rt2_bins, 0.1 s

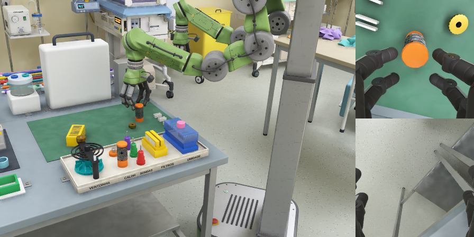R 443 -194 117, 0 0 -100, 1 100 0, 126, tips 18 -74 147, 18 74 147, -18 74 147, -18 -74 147. L 473 259 68, 1 0 -100, 37 93 0, 42, tips 18 29 147, 18 -29 147, -18 -28 146, -18 28 146. Base. Camera -113 1493 650, 28 -86 -43, -94 -33 3

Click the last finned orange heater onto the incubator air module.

0 128 128 128 128 128 128 0 128 128 128 128 128 128 128 128 128 128 128 128 128 128 128 128 128 128 195 128 123 128 128 132 128 128 133 128 128 123 128 128 128 128
